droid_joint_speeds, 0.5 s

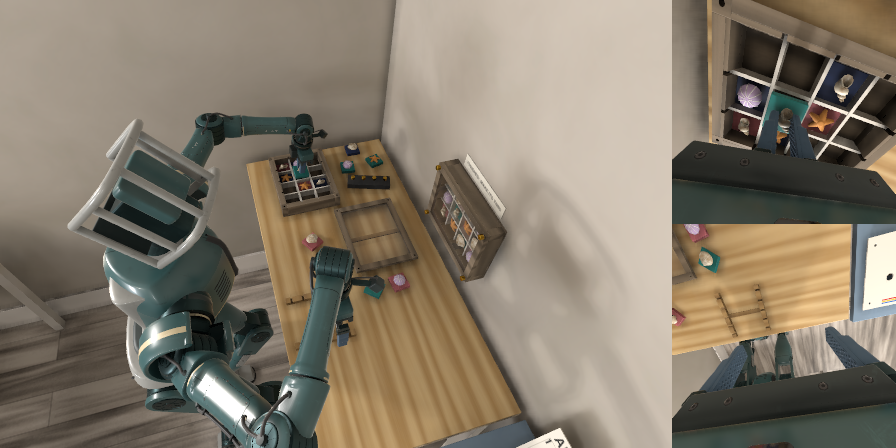R joints 131 53 -102 116 -59 98 -118, 358 -213 321, 0 0 -100, 0 -100 0, 110. L joints 69 72 -76 79 -100 89 12, 439 523 66, -9 10 -99, 9 -99 -11, 16. Torso joints 353. Base. Camera 242 -619 1180, 17 60 -78, 96 -28 0

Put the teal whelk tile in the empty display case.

[0.00, 0.00, 0.00, 0.00, 0.00, 0.00, 0.00, 0.00, -0.12, 0.11, 0.04, 0.03, 0.17, -0.26, -0.09, 0.92, 0.000, 0.000, 0.000, 0.000]
